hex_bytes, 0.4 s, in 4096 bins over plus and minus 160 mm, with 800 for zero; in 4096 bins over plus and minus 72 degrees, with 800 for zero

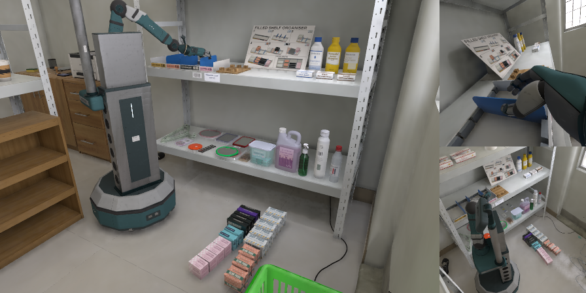R -93 232 2020, 45 49 75, 87 -4 -50, 33, tips 15 23 124, 24 70 125, 6 70 125. Base. Camera 1253, 0 40 92, 100 1 0

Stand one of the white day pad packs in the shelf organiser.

9A283677E800800800A93800800800800800800800800800800800800
